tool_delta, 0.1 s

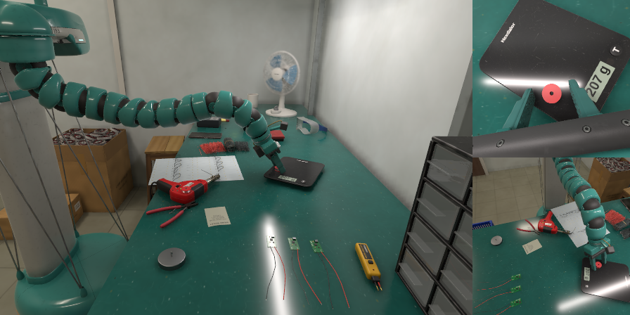R 158 412 950, 50 86 12, 23 0 -97, 54. Camera 446, 0 37 93, 100 -1 0

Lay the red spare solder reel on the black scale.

R507500484500500500536
